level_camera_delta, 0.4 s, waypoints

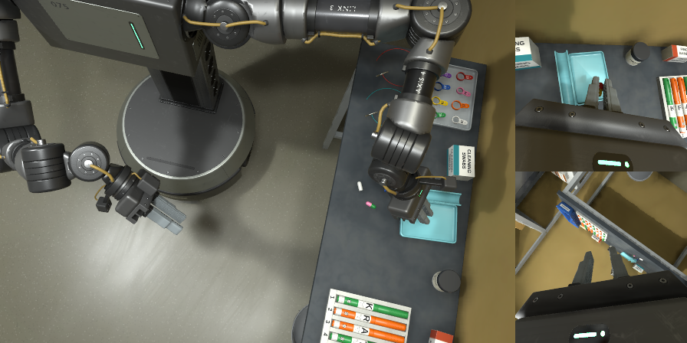R -165 935 141, 74 45 -50, 2 72 69, 30. L 366 999 166, 54 76 -35, -49 -6 -87, 9. Camera 1085, 0 97 26, 100 0 0

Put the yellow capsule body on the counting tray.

R500500500500500500500 L543536502501498489497
